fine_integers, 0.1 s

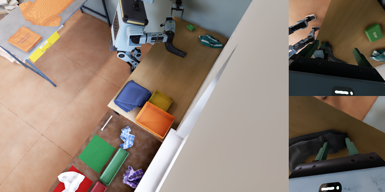R 453 20 24, -1 -8 -100, 10 99 -8, 54. L 574 149 181, -9 -23 -97, 93 -38 0, 110. Base. Camera -30 -1452 1725, 4 39 -92, 99 -17 -3
45261,1997,2433,-1628,-31281,1254,5385,57368,14917,18060,24800,16645,-3076,11000,0,0,0

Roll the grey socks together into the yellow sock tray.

45261,1997,1533,-1484,-31289,1262,5385,57379,14932,18039,24802,16646,-3080,11000,-3,-6,0
